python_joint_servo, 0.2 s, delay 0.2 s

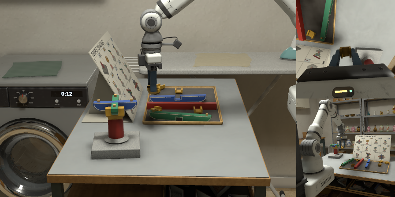R joints -5 38 89 0 53 -9, 651 48 166, 0 0 -100, -25 97 0, 32. Torso joints 557. Base. Camera 534 1645 648, 8 -95 -31, -100 -8 -2
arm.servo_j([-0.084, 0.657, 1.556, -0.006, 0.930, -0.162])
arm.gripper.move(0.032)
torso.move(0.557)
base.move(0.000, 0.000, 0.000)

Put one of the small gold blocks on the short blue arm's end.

arm.servo_j([-0.209, 0.711, 1.332, 0.002, 1.098, 0.041])
arm.gripper.move(0.026)
